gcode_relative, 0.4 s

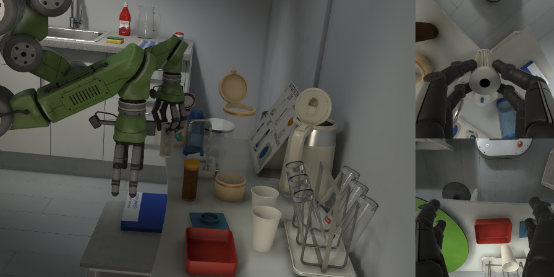R 355 -157 215, 0 0 -100, 0 100 0, 126, tips 18 -74 147, 18 74 147, -18 74 147, -18 -74 147. L 424 356 172, 0 -1 -100, -73 68 -1, 22, tips 19 18 146, 18 -19 146, -18 -19 145, -18 20 146. Base. Camera 459 -1218 681, 6 95 -32, 99 -3 10

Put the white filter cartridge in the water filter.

T1 G91 G1 X-0.1 Y0.3 Z0.1
T2 G91 G1 X31.2 Y69.1 Z6.1 A0.0 B0.0 C0.0 S6.6
T2 M100 (index) 1.0 0.1 0.0
T2 M100 (middle) 1.0 -0.1 0.0
T2 M100 (ring) 1.0 0.0 0.0
